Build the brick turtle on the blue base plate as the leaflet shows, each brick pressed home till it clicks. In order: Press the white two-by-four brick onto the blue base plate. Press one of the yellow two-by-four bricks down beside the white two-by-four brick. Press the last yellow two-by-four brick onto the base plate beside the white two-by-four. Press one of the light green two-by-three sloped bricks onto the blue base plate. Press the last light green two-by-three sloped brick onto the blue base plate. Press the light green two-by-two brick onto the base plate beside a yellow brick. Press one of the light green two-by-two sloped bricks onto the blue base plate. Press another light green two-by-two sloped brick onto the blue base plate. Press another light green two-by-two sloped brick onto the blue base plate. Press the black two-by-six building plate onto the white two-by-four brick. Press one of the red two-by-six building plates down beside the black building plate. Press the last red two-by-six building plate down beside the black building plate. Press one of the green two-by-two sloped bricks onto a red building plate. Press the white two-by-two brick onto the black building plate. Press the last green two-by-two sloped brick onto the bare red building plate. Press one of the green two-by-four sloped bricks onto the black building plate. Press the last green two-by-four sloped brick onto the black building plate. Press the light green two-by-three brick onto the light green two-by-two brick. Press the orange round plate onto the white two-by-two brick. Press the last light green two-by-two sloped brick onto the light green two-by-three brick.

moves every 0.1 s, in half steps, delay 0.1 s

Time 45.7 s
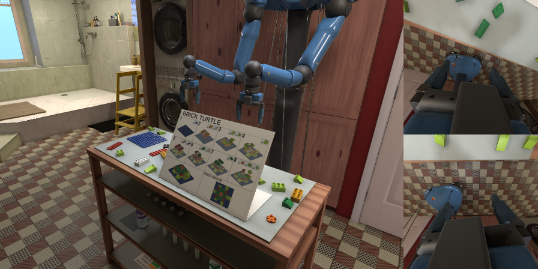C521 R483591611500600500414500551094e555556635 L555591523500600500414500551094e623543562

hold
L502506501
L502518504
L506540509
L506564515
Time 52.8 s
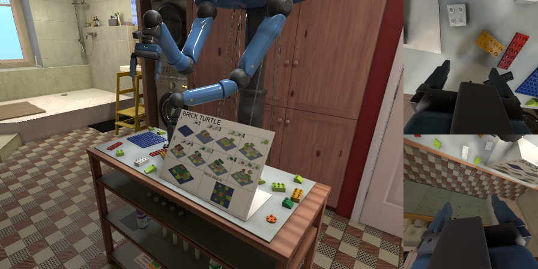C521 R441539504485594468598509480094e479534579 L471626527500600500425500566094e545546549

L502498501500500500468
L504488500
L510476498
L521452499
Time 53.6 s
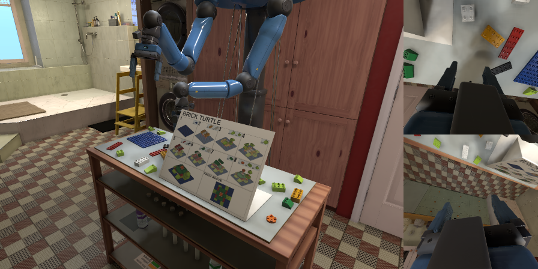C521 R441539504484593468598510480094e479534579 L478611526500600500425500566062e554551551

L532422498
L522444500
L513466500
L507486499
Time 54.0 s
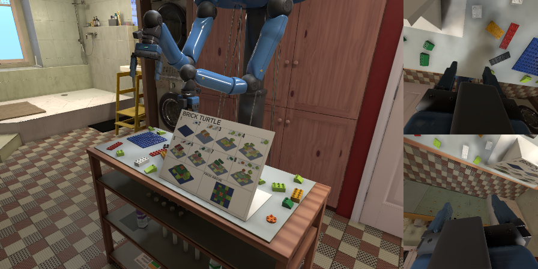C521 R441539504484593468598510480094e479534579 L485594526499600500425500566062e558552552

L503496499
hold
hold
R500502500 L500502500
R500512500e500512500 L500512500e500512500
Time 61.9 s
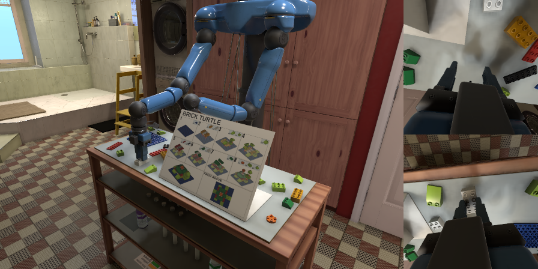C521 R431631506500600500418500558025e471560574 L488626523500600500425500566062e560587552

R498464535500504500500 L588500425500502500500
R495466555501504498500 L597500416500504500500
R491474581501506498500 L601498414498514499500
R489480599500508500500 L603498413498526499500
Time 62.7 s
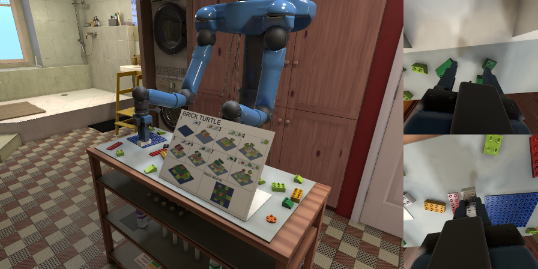C521 R427621541500600499424501565025e477580598 L531626486499600500451499587062e577590549

R488506623502508501500 L603498410498558499500
R489510613503508499500 L603498410498558499500
R490516593503508499500 L603498410498558499500
R491520572 L603498410498558499500
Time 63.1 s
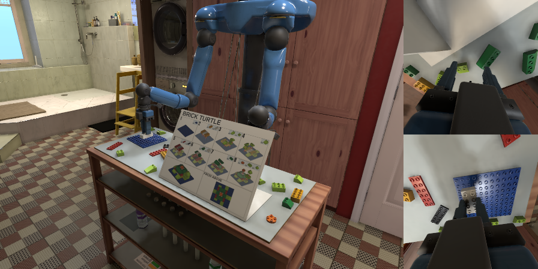C521 R425622565500600499428500569025e483587614 L551626469499600500486499599062e580589541

R495522547500502500500 L603498408499556497500
R497522528500502500500 L603498410499556497500
R498516513 L592500418498552499500
R500510504 L579502430498544499500
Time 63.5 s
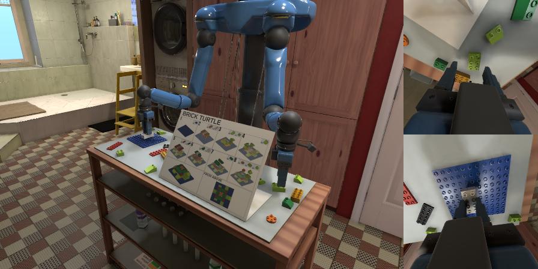C521 R424627577500600500430501571025e487589620 L577626448500600501533499594062e584585527

R501506503 L555506452498532499500
L533510469498520499500
R500500500 L514508485
L504506497
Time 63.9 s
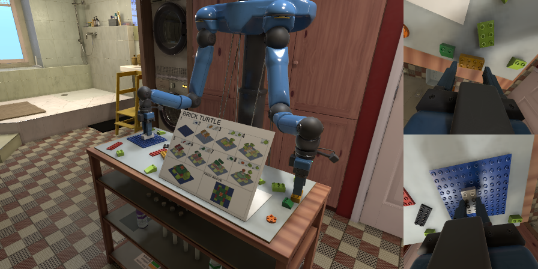C521 R424628577500600500430500571025e488589621 L587628438500600500552500585062e588580518

hold
hold
hold
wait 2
R499506502500502500500
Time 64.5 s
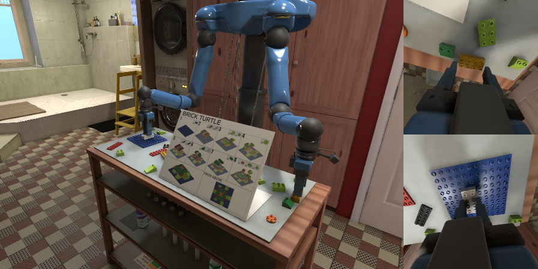C521 R424628577500600500430500571025e487589620 L587628438500600500552500585062e588580518

R497512501
R499512502
R500508500
R502516501
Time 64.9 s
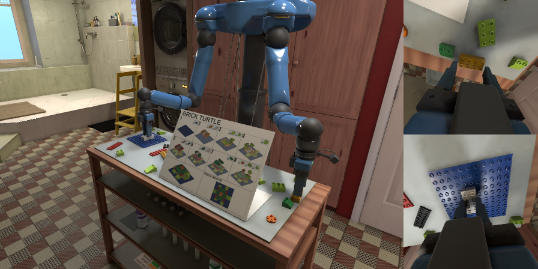C521 R423630577500600500431500572025e488589621 L587628438500600500552500585062e588580518

R501526503 L498500499
R503536504
R503542504
R504542504
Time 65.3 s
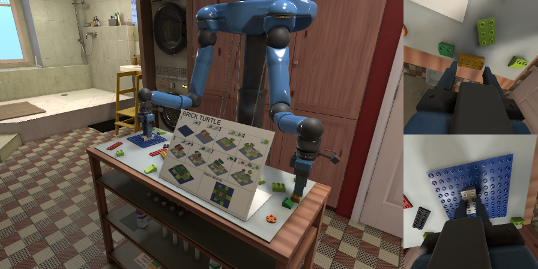C521 R423631577499600499431500572025e488589621 L588628439500600500552500585062e588580518

hold
hold
R503522504 L493500501
R502504501 L492502503501502498500
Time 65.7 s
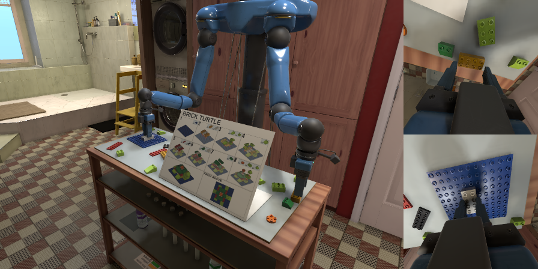C521 R423631577499600499431500572025e488589621 L588628439500600500552500585062e588580518

R502500501 L492506503
L496510504
L500514504
L501514503
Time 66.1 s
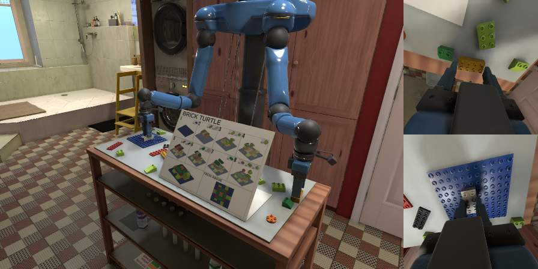C521 R423631577500600500431500572025e488589621 L586630439500600500553500585062e587581518

L500510500
L500506500
hold
R500500500500500500510 L500502500500500500483
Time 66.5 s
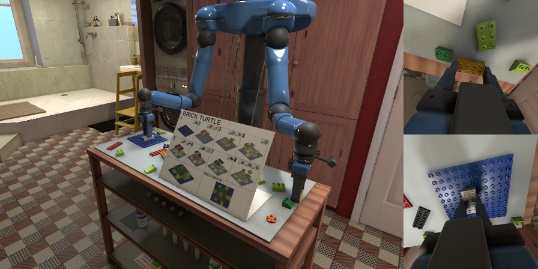C521 R424631577500600500431500572025e488589621 L587632439500600500553500585062e588581519

hold
hold
hold
hold
hold
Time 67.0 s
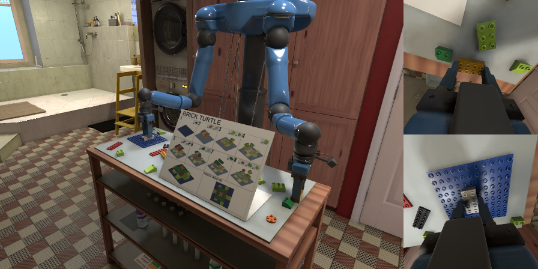C521 R424631577500600500431500572035e488589621 L587632439500600500553500585057e588581519

hold
hold
R500492500 L500496500
R498482499499500502500 L499488502
R496462498493500510500 L496476504
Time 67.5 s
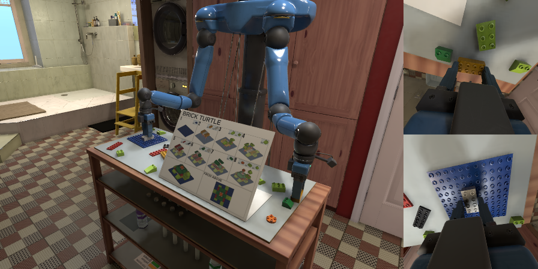C521 R424629577500600500431500572035e488589621 L587632439500600500553500585057e588581519

R496442498489500517500 L488468510500502500500
R496432498489500517500 L475466523
R496432498491500513500 L460466536500502500500
R496448498493500510500 L442472549500504500500
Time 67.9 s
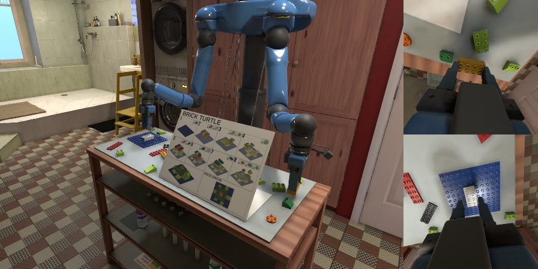C521 R423619576490599493431498572035e490590622 L584626442500600500554500584057e586582521

R496468498494500508500 L425480561500504500500
R498486499496500504500 L412488570497504501500
L404494577494506504500
L399498582494506504500
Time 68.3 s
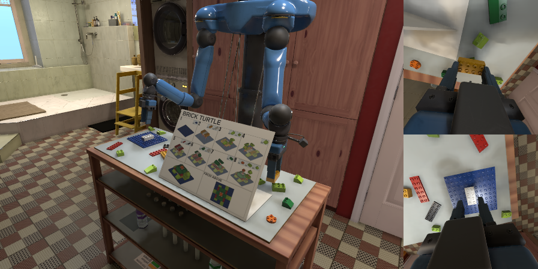C521 R422611576484598489431497572035e490590622 L568621455501600498556501583057e582586531

L399500582496506504500
L399500582497506505500
L399500582497504505500
L397500583500504504500
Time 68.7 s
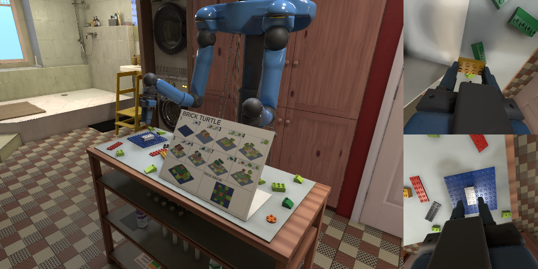C521 R422611576484598489431497572035e490590622 L543620475497600494560507580057e579590544

L397500583502506505500
L398500584503506504500
L398498584503506504500
L398498584504506502500
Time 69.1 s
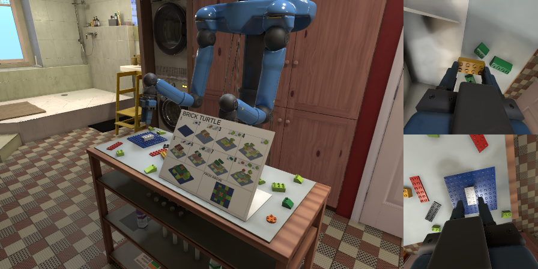C521 R422611576484598489431497572035e490590622 L521620494495600494563508577057e577590550

L398500584504506500500
L398500584504506500500
L398498584505506498500
L398498584504506496500
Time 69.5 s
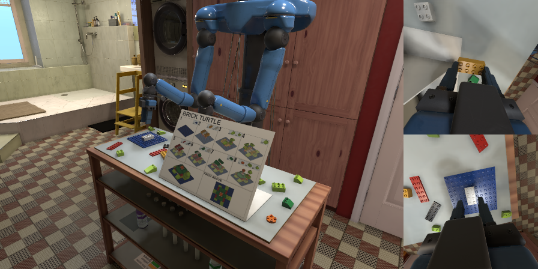C521 R422611576484598489431497572035e490590622 L499620512496600497566505575057e569589551

L398498584505506494500
L398498584504504496500
L398498584504504497500
L404498577502506501500
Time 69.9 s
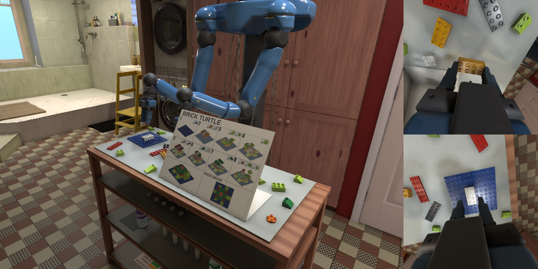C521 R422611576484598489431497572035e490590622 L477620531500600500569500572057e553584552

L412496570
L427496558500504500500
L444498546
L463500529501502503500
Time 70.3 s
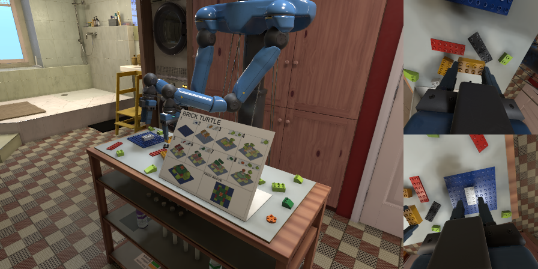C521 R422611576484598489431497572035e490590622 L460620545501600500572500570057e538577555

L479498516
L490498506
L496498503500500500500
hold
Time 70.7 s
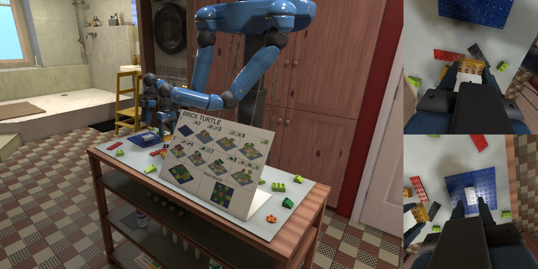C521 R422611576484598489431497572035e490590622 L456620548500600500572500569057e534574557

L500500500
hold
B499495500
B499485500
B499474500
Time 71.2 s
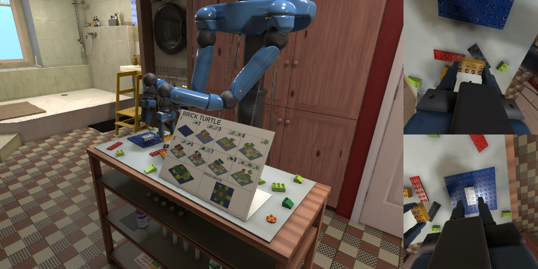C521 R422611576484598489431497572035e490590623 L455620549500600500572500569057e534574557

B500465500
B499458500
R496502504 B499453501
B499450501
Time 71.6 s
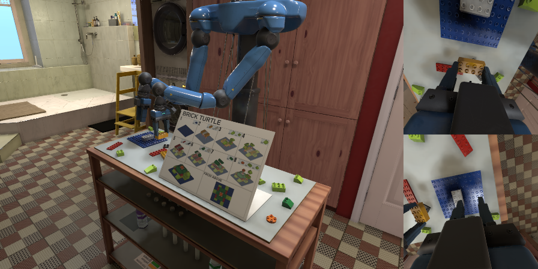C521 R411610586484598489431497572035e479590633 L445619558500600500572500569057e523574567

B499450500
B499452500
B499457500
B499462501
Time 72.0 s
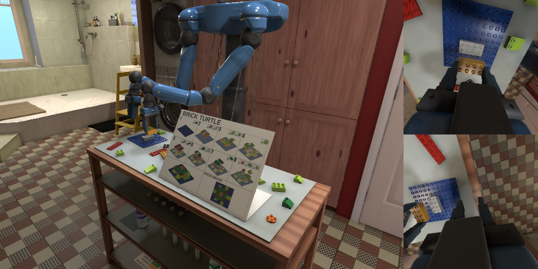C521 R395611601484598489431497572035e463590647 L428620573500600500572500569057e507574582

B500470500
B500480500
B500490500
hold
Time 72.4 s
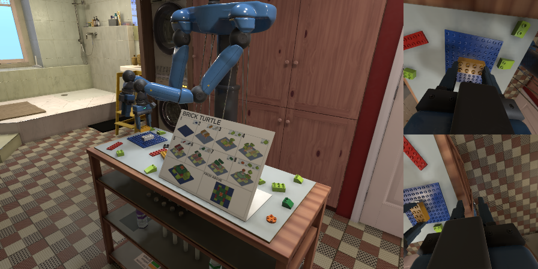C521 R385611610484598488431497572035e453590657 L418620582500600500572500569057e496574591

hold
hold
hold
hold
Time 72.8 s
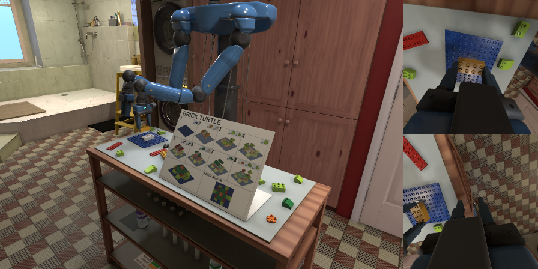C521 R385610610484598489431497572035e453590657 L418619582500600500572500569057e496574591

hold
hold
hold
hold
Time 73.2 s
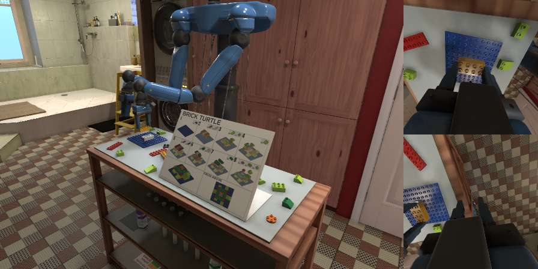C521 R384611610484598489431497572035e452590657 L417620583500600500572500569057e496574591

hold
L500502500
L499504502
L499508502
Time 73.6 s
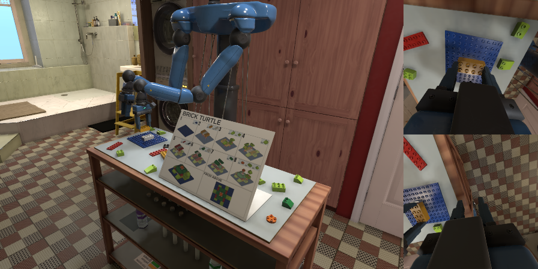C521 R384611610484598489431497572035e452590657 L418620582500600500572500569057e496574591

L498508499
L498508499
L498508499
L500508500
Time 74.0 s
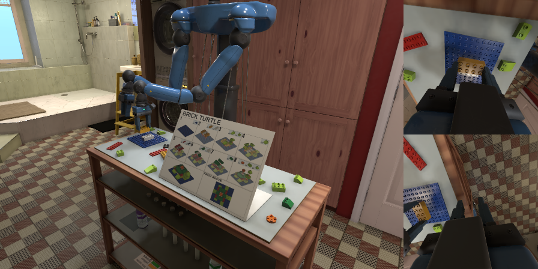C521 R384611610484598489431497572035e452590657 L417622582500600500572500569057e496574591

L500506500
hold
hold
hold
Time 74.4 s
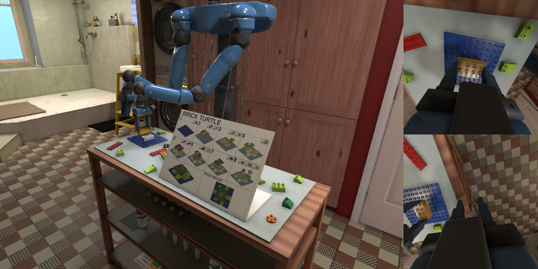C521 R384611610484598489431497572035e452590657 L417623582500600500572500569057e496574591

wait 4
L504508502
L506518501
L505526498
L502526496
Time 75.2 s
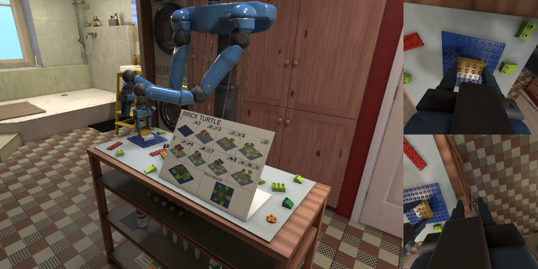C521 R384611610484598489431497572035e452590657 L418625583500600500572500569057e497574592

L501520498
L501510498
L503506499
L502506501
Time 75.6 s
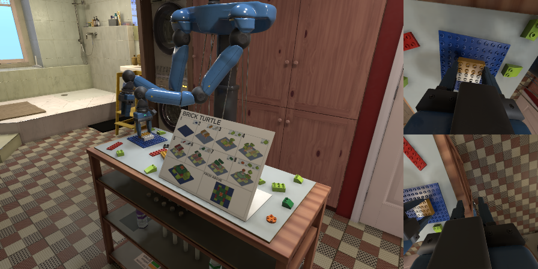C521 R384611610484598489431497572035e452590657 L418630582500600500572500569057e497575591

L502514501
L504526502
L504536500
L507544499
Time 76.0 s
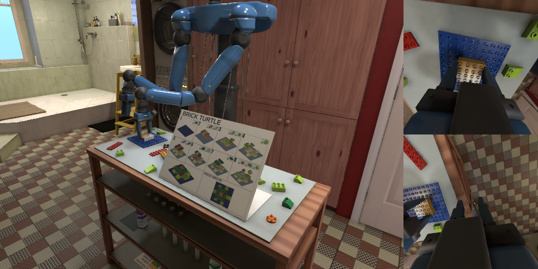C521 R385610610484598489431497572035e452590657 L418630582499600500572501569057e497575591

L507544499
hold
hold
L504522500
L503504499499500497510
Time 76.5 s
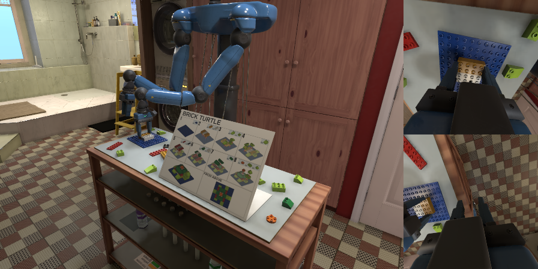C521 R385610611484598488431497572035e453590657 L418631582499600500572501569057e497575591

L502500501
hold
L502500501
hold
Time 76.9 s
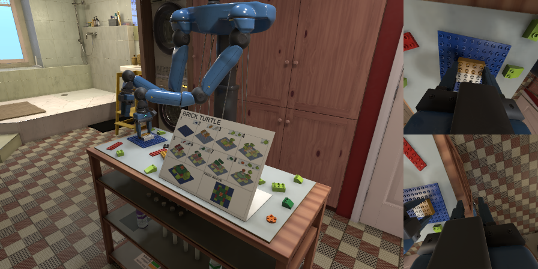C521 R384611610484598489431497572035e452590657 L418631582500600500572500569057e498575591

hold
hold
L501492498
L503482495500496500500
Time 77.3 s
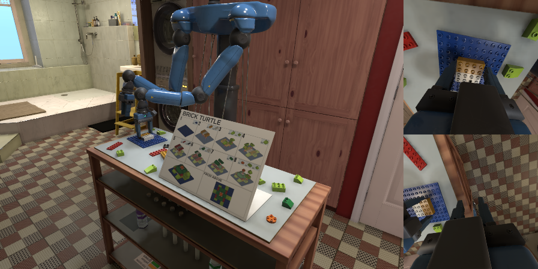C521 R384610610484598489431497572035e452590657 L418631582500600500572500569067e497575591

L513476479500488500500
L526476462500478500496
L540482437500464500500
L553488417500450500500
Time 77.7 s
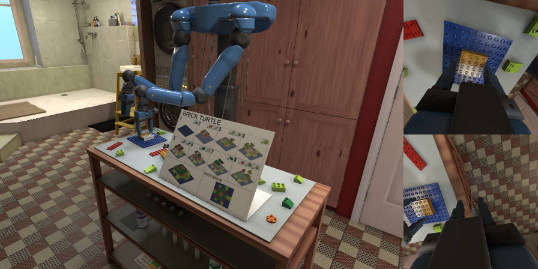C521 R384611610484598489431497572035e452590657 L420627579500600500567500574067e499576590

L560494402500442500500
L564500398500440500500
L565502396500440500500
L565502396500438500500
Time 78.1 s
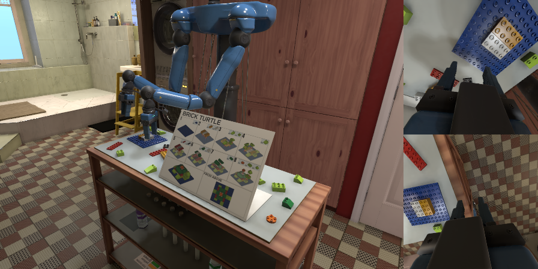C521 R384611610484598489431497572035e452590657 L433624557500600500529500596063e508580583

L565500396500438500500
L564500398498440499500
L556504410499448497500
L546508425498456499500
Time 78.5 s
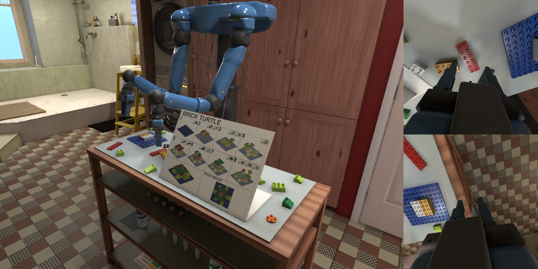C521 R384611610484598489431497572035e452590657 L448625534499600500482500598063e515582575

L531510451498470499500
L518512473500484500500
L506508487500494500500
L502506496
